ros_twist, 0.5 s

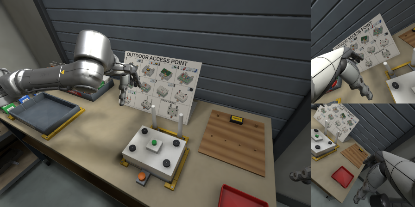R 407 -473 269, 0 0 -100, 100 0 0, 104, tips 9 -10 133, 25 112 135, 7 113 135, -11 113 131. L 673 -13 235, 0 0 -100, -100 0 0, 104, tips 9 10 133, 25 -112 135, 7 -113 135, -11 -113 131. Base. Camera 263 -271 573, 71 28 -64, 32 -95 -6

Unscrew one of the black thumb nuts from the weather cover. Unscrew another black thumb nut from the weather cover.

right_twist: {linear: {x: 0.001, y: -0.004, z: -0.002}, angular: {x: 0.00, y: 0.00, z: 0.00}}
right_gripper: {position: 0.104}
right_thumb: {thumb_x: 0.000, thumb_y: 0.000, thumb_z: 0.000}
right_index: {index_x: 0.000, index_y: 0.000, index_z: 0.000}
right_middle: {middle_x: 0.000, middle_y: 0.000, middle_z: 0.000}
right_ring: {ring_x: 0.000, ring_y: 0.000, ring_z: 0.000}
left_twist: {linear: {x: 0.000, y: -0.004, z: 0.000}, angular: {x: 0.00, y: 0.00, z: 0.00}}
left_gripper: {position: 0.104}
left_thumb: {thumb_x: 0.000, thumb_y: 0.000, thumb_z: 0.000}
left_index: {index_x: 0.000, index_y: 0.000, index_z: 0.000}
left_middle: {middle_x: 0.000, middle_y: 0.000, middle_z: 0.000}
left_ring: {ring_x: 0.000, ring_y: 0.000, ring_z: 0.000}
cmd_vel: {linear: {x: 0.001, y: -0.001}, angular: {z: -0.002}}
